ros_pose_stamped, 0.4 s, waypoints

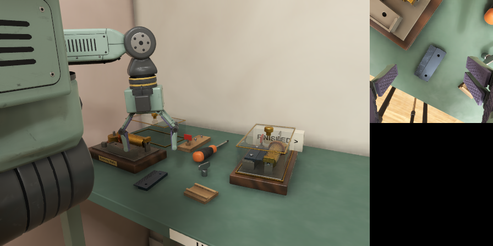R 588 101 904, 3 -4 -100, 50 -87 5, 104. Base. Camera 80 -282 1143, 84 47 -28, 48 -88 -3
pose: {position: {x: 0.5876, y: 0.1011, z: 0.9037}, orientation: {x: 0.966, y: 0.258, z: 0.010, w: 0.021}}
gripper: {position: 0.1040}
base: {forward: 0.0000, left: 0.0000, turn_left: 0.000}

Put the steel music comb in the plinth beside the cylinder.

pose: {position: {x: 0.5733, y: 0.0893, z: 0.8833}, orientation: {x: 0.858, y: 0.513, z: 0.005, w: 0.012}}
